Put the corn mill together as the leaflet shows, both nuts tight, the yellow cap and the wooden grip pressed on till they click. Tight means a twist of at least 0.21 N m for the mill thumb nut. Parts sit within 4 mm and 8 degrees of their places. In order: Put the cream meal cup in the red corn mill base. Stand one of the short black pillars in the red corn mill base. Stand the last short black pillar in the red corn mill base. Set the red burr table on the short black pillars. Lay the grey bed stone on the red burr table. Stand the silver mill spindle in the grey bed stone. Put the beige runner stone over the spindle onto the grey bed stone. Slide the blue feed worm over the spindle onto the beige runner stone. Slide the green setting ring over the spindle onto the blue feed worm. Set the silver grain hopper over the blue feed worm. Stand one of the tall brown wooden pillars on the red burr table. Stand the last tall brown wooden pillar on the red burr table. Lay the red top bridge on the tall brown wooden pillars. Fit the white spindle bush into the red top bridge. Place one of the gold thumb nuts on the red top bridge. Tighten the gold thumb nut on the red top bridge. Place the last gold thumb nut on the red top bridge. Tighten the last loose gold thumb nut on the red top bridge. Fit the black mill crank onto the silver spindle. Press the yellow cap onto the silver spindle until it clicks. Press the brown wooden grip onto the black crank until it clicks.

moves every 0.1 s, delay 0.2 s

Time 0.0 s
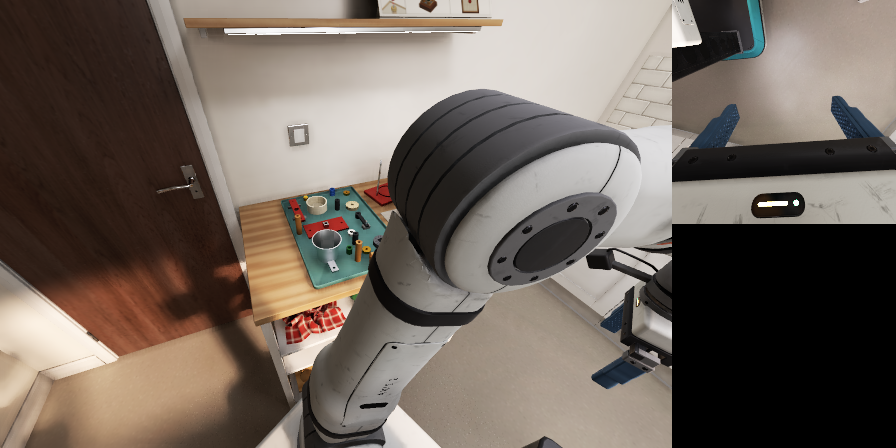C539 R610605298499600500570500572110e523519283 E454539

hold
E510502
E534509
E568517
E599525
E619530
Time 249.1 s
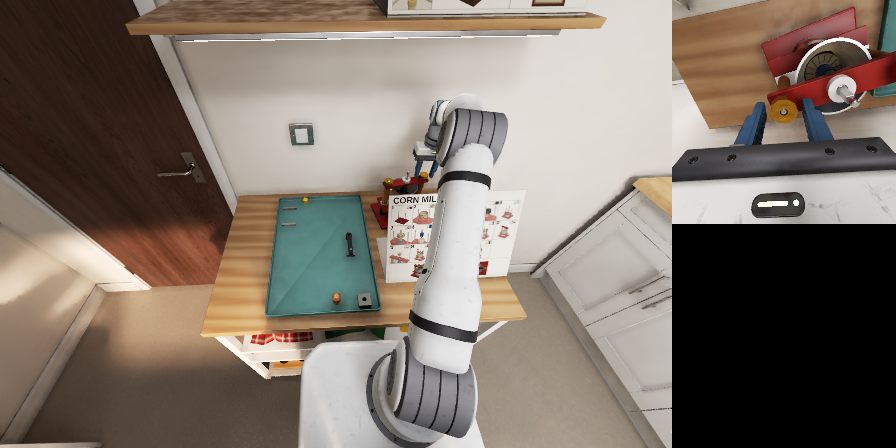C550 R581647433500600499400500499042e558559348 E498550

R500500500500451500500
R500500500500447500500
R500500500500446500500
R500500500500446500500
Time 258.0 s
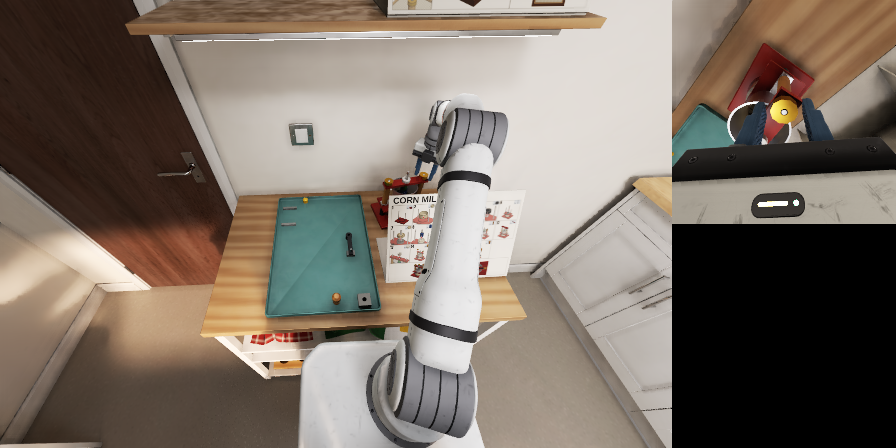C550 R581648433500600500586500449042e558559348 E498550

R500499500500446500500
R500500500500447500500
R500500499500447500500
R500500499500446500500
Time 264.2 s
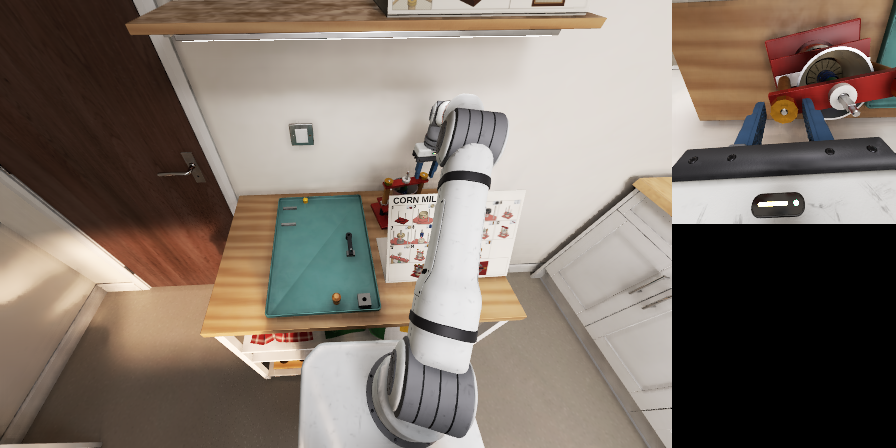C550 R581648433500600500402500481042e558559348 E498550

R500499500500444500500
R500500500500444500500
R500500500499444500500
R500500499499445500500
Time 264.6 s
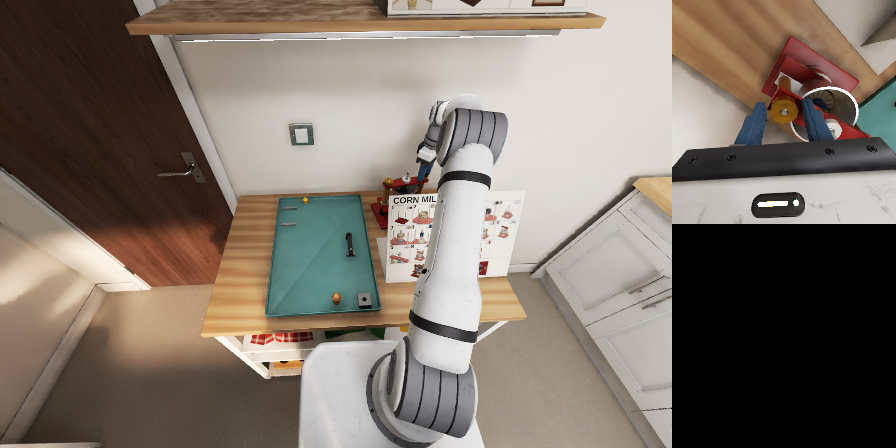C550 R581648433500600500442500418042e558559348 E498550

R500499500500445500500
R500499500500444500500
R500500499500444500500
R500500500500444500500
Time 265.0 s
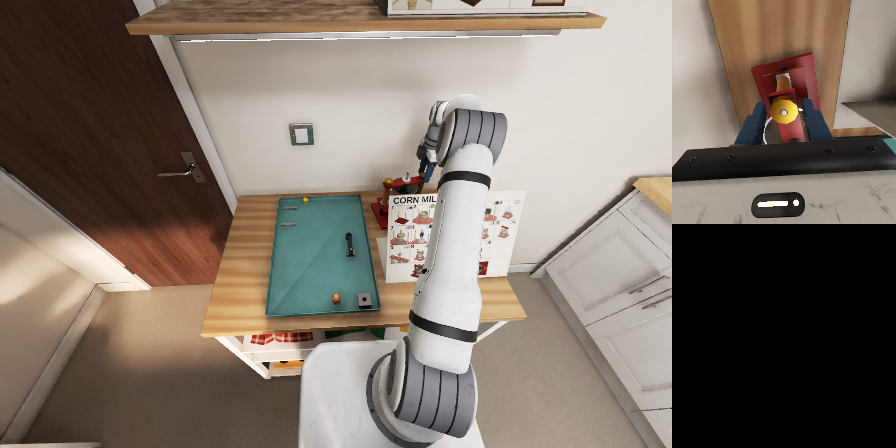C550 R581648433500600499519499402042e558559348 E498550

R500499500500445500500
R500500499500445500500
R500500499500444500500
R500500500500444500500
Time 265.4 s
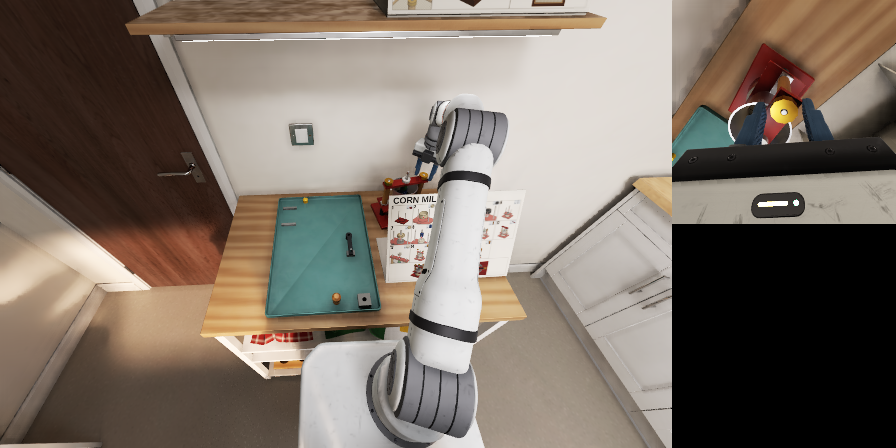C550 R581648433500600500585500447042e558559348 E498550

R500499500499444500500
R500500500499445500500
R500500500500445500500
R500500500501444500500
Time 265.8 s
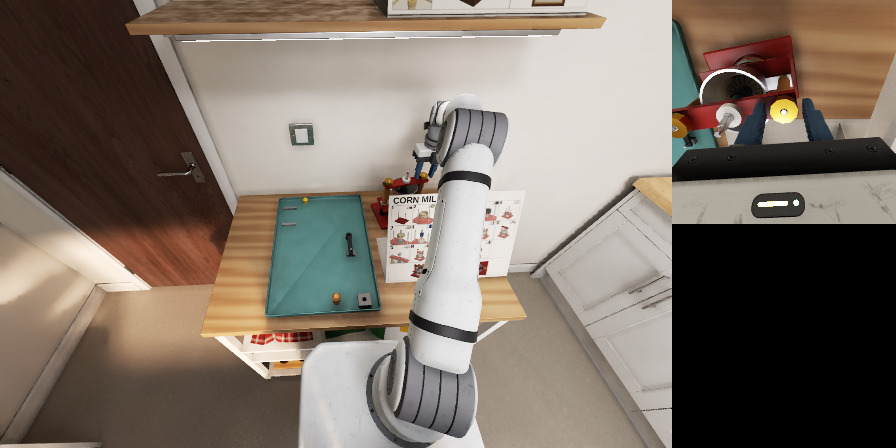C550 R581648433500600499597500526042e558559348 E498550

R500499500500444500500
R500499500500445500500
R500500500500446500500
R501500499500453500500
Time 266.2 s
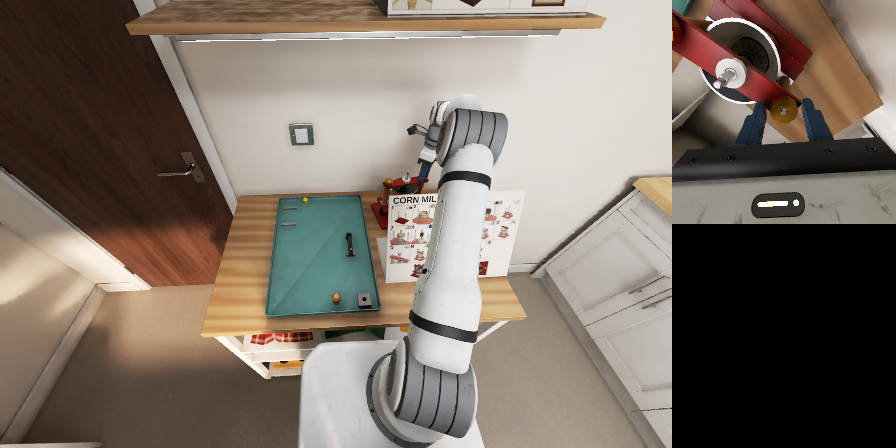C550 R581648433500600499548501588042e558559349 E498550

R500499499500463500500
R500499500500479500500
hold
hold
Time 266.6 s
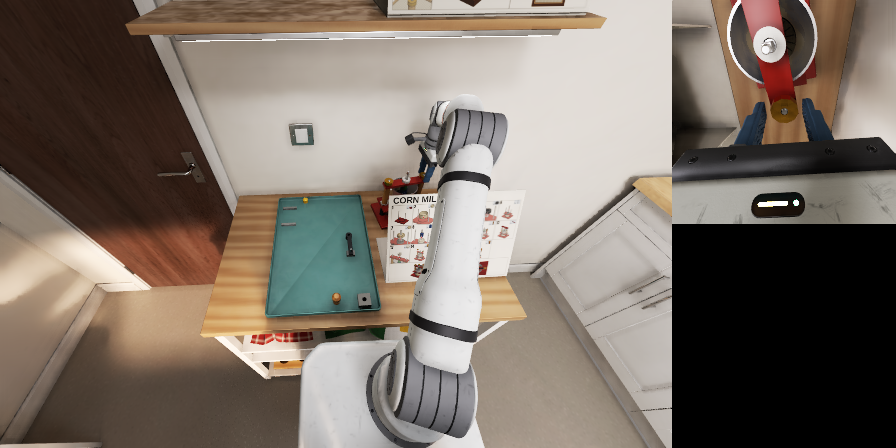C550 R581648433500600499482501598042e558559349 E498550

R500500500500500500460
R500500500500500500460
R500500500500500500460
R500500500501500500460
